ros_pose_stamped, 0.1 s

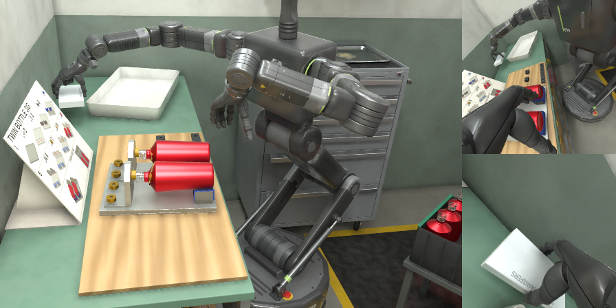R 525 -648 103, -3 -17 -99, 93 -36 4, 84, tips 15 -2 124, 24 97 125, 6 97 125, -10 43 56, -22 42 51. L 394 202 248, -16 11 -98, 17 98 8, 96, tips 15 12 123, 21 -106 124, 4 -106 125, -13 -107 122, -28 -104 102. Base. Camera 1142 1056 762, -58 -67 -46, -78 63 5
right_pose: {position: {x: 0.5246, y: -0.6485, z: 0.1028}, orientation: {x: 0.823, y: 0.562, z: -0.058, w: 0.062}}
right_gripper: {position: 0.0842}
right_thumb: {thumb_x: 0.0148, thumb_y: -0.0022, thumb_z: 0.1243}
right_index: {index_x: 0.0240, index_y: 0.0969, index_z: 0.1251}
right_middle: {middle_x: 0.0062, middle_y: 0.0971, middle_z: 0.1252}
right_ring: {ring_x: -0.0104, ring_y: 0.0432, ring_z: 0.0560}
right_little: {little_x: -0.0220, little_y: 0.0415, little_z: 0.0509}
left_pose: {position: {x: 0.3945, y: 0.2016, z: 0.2484}, orientation: {x: -0.079, y: -0.992, z: -0.048, w: 0.084}}
left_gripper: {position: 0.0960}
left_thumb: {thumb_x: 0.0147, thumb_y: 0.0124, thumb_z: 0.1229}
left_index: {index_x: 0.0210, index_y: -0.1059, index_z: 0.1241}
left_middle: {middle_x: 0.0039, middle_y: -0.1063, middle_z: 0.1254}
left_ring: {ring_x: -0.0126, ring_y: -0.1065, ring_z: 0.1218}
left_little: {little_x: -0.0281, little_y: -0.1043, little_z: 0.1022}
base: {forward: 0.0000, left: 0.0000, turn_left: 0.000}

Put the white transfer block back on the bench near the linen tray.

right_pose: {position: {x: 0.5249, y: -0.6886, z: 0.1008}, orientation: {x: 0.846, y: 0.526, z: -0.062, w: 0.065}}
right_gripper: {position: 0.0693}
right_thumb: {thumb_x: 0.0151, thumb_y: 0.0298, thumb_z: 0.1234}
right_index: {index_x: 0.0226, index_y: 0.0809, index_z: 0.1265}
right_middle: {middle_x: 0.0063, middle_y: 0.0816, middle_z: 0.1242}
right_ring: {ring_x: -0.0108, ring_y: 0.0428, ring_z: 0.0555}
right_little: {little_x: -0.0215, little_y: 0.0415, little_z: 0.0508}
left_pose: {position: {x: 0.3944, y: 0.2021, z: 0.2482}, orientation: {x: -0.079, y: -0.992, z: -0.048, w: 0.084}}
left_thumb: {thumb_x: 0.0148, thumb_y: 0.0125, thumb_z: 0.1234}
left_index: {index_x: 0.0210, index_y: -0.1059, index_z: 0.1242}
left_middle: {middle_x: 0.0040, middle_y: -0.1068, middle_z: 0.1251}
left_ring: {ring_x: -0.0125, ring_y: -0.1060, ring_z: 0.1219}
left_little: {little_x: -0.0283, little_y: -0.1042, little_z: 0.1024}
base: {forward: 0.0001, left: 0.0002, turn_left: 0.000}
